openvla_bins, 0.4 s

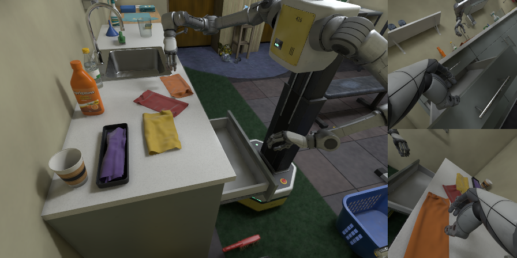R -115 -350 1115, -4 75 66, 4 66 -75, 36, tips 14 25 135, 25 77 136, 6 77 136, -11 77 132. L 395 83 997, -60 50 62, 77 58 27, 30, tips 15 -27 134, 25 -73 135, 6 -74 135, -11 -74 131. Base. Camera 1505, 3 -75 -66

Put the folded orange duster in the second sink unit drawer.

133 142 133 128 109 109 87 128 128 128 128 128 128 128 128 128 128 128 128 97 126 84 112 179 123 74 128 128 128 128 128 128 128 128 128 128 128 128 128 128 128
